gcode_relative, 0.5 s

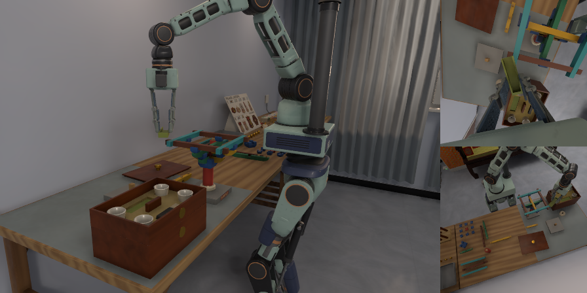R 356 423 1081, -1 -1 -100, -87 -49 1, 29. Base. Camera -232 1230 1273, 42 -87 -25, -90 -44 3

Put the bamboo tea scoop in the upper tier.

G91 G1 X-32.0 Y114.8 Z-22.5 A0.1 B0.0 C-16.3 S0.0
